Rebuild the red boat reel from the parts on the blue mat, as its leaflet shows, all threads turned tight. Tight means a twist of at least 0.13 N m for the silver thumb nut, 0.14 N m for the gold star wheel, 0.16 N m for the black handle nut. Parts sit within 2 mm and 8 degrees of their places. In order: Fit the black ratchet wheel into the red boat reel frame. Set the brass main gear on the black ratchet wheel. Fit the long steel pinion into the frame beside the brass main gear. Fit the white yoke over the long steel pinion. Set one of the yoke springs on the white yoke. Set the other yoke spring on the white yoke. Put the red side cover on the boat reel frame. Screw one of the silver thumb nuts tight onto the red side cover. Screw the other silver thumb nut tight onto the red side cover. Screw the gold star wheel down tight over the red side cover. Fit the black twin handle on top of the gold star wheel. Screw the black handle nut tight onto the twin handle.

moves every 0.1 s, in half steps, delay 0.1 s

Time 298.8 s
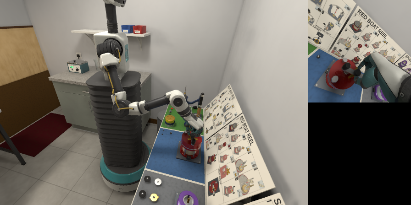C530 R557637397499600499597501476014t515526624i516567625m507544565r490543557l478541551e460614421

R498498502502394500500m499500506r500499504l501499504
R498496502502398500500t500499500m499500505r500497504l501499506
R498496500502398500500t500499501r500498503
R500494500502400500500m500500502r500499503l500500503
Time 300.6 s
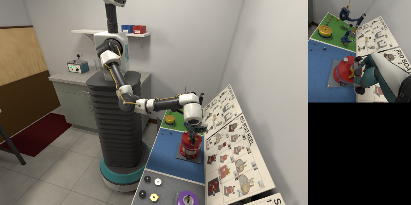C530 R557637397500600500562500578013t515527625i515567625m506543574r490540566l479539559e473598409

R498496502500516498500t500501499i500495500
R496496501500548500500t500503499i500499500
R496496501498580500500t501509498i501493498m500500499r500500499
R496496503500598500500t502516496i502487496m500500497r500500497l500500497
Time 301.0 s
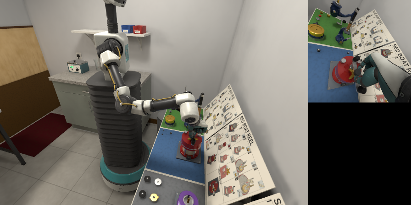C530 R557637396499600500578501562011t515529624i515566626m506543574r490540566l479539559e469600408

R497496505500602498500t502518495i502482494l501500497
R499496504500604498500t503517495m500500497r500500497
R501496504500606498500i503482494m500500497r500500497l501501498
R501496504500608500500t504517495i503482494m500500497l500500498
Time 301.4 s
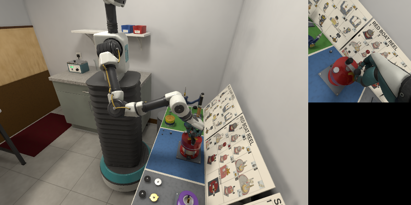C530 R557637396500600500600500496008t514531624i515565625m506543571r490540563l479539556e457608411

R501496504498610500500m500500497r500500497l500500498
R501496504498608500500m500500497r500500497l500500498
R501496504498608500500
R501496504498608500500m500500497r500501497l500501498
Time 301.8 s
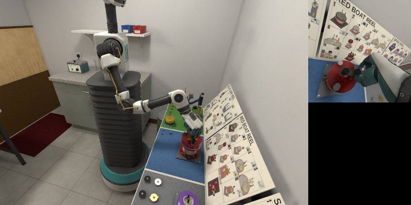C530 R557637397500600501570500428008t514531625i515564625m506543567r490540559l479540554e464617430

R501496504498604500500
R502494502498572502500
R502494502498534502500t504518494m500501498r499501499l500501499
hold
